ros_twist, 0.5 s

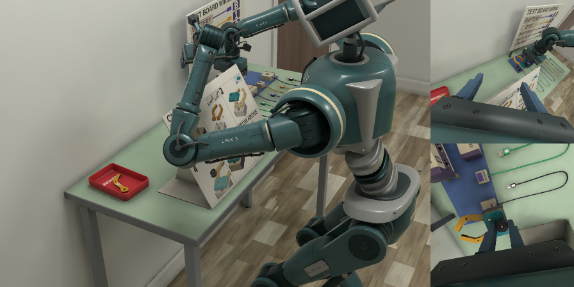R 529 -226 120, -1 0 -100, -100 1 1, 25. L 455 86 351, 57 -54 -62, -68 -73 1, 80. Base. Camera -435 1399 999, 47 -73 -50, -85 -52 -3

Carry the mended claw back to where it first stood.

right_twist: {linear: {x: 0.000, y: 0.000, z: 0.000}, angular: {x: 0.00, y: 0.00, z: 0.00}}
right_gripper: {position: 0.000}
left_twist: {linear: {x: -0.001, y: -0.001, z: 0.000}, angular: {x: 0.00, y: 0.00, z: 0.00}}
left_gripper: {position: 0.080}
cmd_vel: {linear: {x: 0.035, y: 0.043}, angular: {z: 0.137}}
